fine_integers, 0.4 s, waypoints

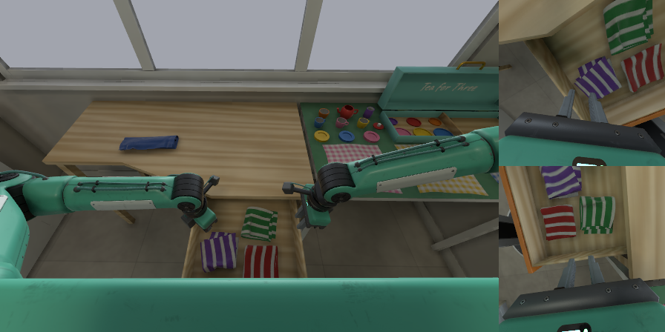R 372 -157 810, -3 20 -98, 100 0 -3, 25. L 377 148 767, 0 0 -100, -65 -76 0, 28. Base. Head 0 52. Camera 130 0 1395, 61 0 -79, 0 -100 0
37206,-15661,80996,-21114,-20987,-1808,2521,37655,14761,76659,29450,-10904,-68,2809,0,0,0,-17,9072

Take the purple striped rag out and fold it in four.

37204,-15647,80997,-21113,-20984,-1812,2521,38756,12747,71895,31197,-3586,-68,2809,4,-1,0,-18,9072
